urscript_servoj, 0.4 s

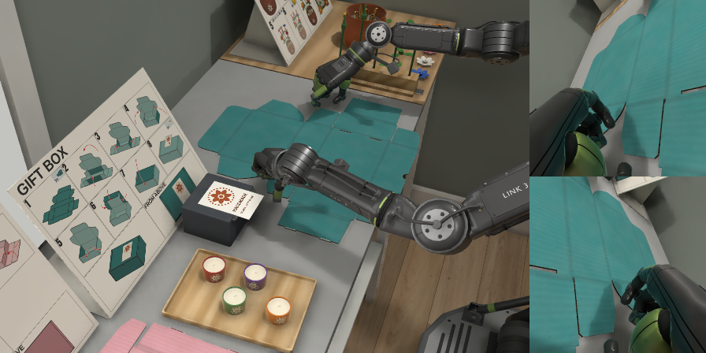R joints 48 25 -39 57 73 -52 -56, 650 -185 21, 23 3 -97, 55 82 15, 27, tips 15 18 110, 16 76 109, 6 43 74, -10 40 65, -21 39 59. L joints 47 24 -39 58 71 -49 -53, 652 165 20, 25 -4 -97, -55 81 -18, 27, tips 15 -18 110, 16 -76 110, 6 -43 74, -10 -40 65, -21 -39 59. Torso joints 456. Base. Camera 254 1139 948, 30 -70 -65, -92 -40 1
servoj([0.8446, 0.4378, -0.6771, 0.9867, 1.2666, -0.9041, -0.9690]) # right
rq_move(183) # right
set_thumb([0.015, 0.018, 0.110]) # right
set_index([0.016, 0.076, 0.109]) # right
set_middle([0.006, 0.043, 0.074]) # right
set_ring([-0.010, 0.040, 0.065]) # right
set_little([-0.021, 0.039, 0.059]) # right
servoj([0.8261, 0.4145, -0.6795, 1.0128, 1.2322, -0.8593, -0.9284]) # left
rq_move(185) # left
set_thumb([0.015, -0.018, 0.110]) # left
set_index([0.016, -0.076, 0.110]) # left
set_middle([0.006, -0.043, 0.074]) # left
set_ring([-0.010, -0.040, 0.065]) # left
set_little([-0.021, -0.039, 0.059]) # left
set_torso([0.456])
set_base([0.000, 0.000, 0.0000])

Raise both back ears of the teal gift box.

servoj([0.8403, 0.4351, -0.6770, 0.9830, 1.2657, -0.8985, -0.9738]) # right
rq_move(174) # right
set_thumb([0.016, 0.015, 0.107]) # right
set_index([0.016, 0.079, 0.108]) # right
set_middle([0.006, 0.044, 0.074]) # right
set_ring([-0.010, 0.040, 0.066]) # right
set_little([-0.022, 0.039, 0.060]) # right
servoj([0.8227, 0.4133, -0.6785, 1.0093, 1.2337, -0.8553, -0.9343]) # left
rq_move(173) # left
set_thumb([0.015, -0.015, 0.107]) # left
set_index([0.015, -0.079, 0.107]) # left
set_ring([-0.010, -0.040, 0.066]) # left
set_base([0.000, 0.000, 0.0001])
